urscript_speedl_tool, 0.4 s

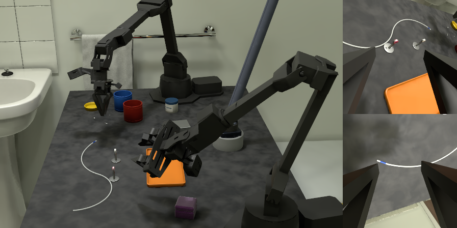R -232 645 1477, -6 96 -28, -2 -29 -96, 41. L -91 618 1144, -66 46 60, 35 -52 78, 47. Camera 760, 0 41 91, 100 1 0

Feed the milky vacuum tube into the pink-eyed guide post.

speedl(in_tool([-0.050, 0.028, 0.061, 0.48, 0.21, -1.20]), a=5) # right
rq_move(127) # right
speedl(in_tool([-0.027, -0.019, 0.095, 0.05, -0.26, -0.53]), a=5) # left
rq_move(85) # left
